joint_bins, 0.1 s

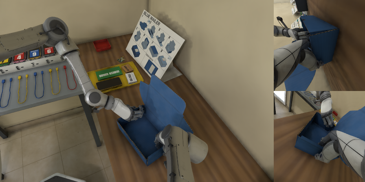R joints 72 52 -87 89 117 -41 -55, 639 -160 38, 1 0 -100, 3 100 0, 14, tips 16 35 135, 25 65 135, 7 66 135, -11 66 132. L joints 73 44 -116 103 -28 -45 52, 649 63 58, 86 14 -49, -11 99 10, 3, tips 17 -41 134, 28 -62 135, 2 -60 134, -11 -51 124. Torso joints 719. Base. Camera 372 -407 795, 34 59 -74, 86 -50 -1

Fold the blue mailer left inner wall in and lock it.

128 128 128 128 128 128 128 28 128 128 128 128 128 128 128 128 128 128 128 128 128 128 128 128 128 128 128 1 128 128 128 128 128 128 128 128 128 128 128 128 128 128 128 128
